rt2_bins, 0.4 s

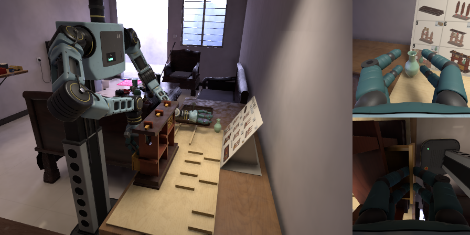R 282 -147 114, 8 -1 -100, -100 1 -8, 0, tips 19 -8 131, 19 9 131, -19 9 130, -19 -7 131. L 556 352 107, 96 25 -9, 25 -97 0, 36, tips 19 26 131, 19 -26 131, -19 -26 131, -19 26 131. Base. Camera 628 -921 628, -20 90 -39, 97 23 3

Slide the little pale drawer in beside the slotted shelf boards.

0 128 128 127 128 128 128 220 128 117 130 128 142 132 128 143 132 128 112 132 128 128 128 128 128 128 172 128 128 128 128 128 128 128 128 128 128 128 128 128 128 128
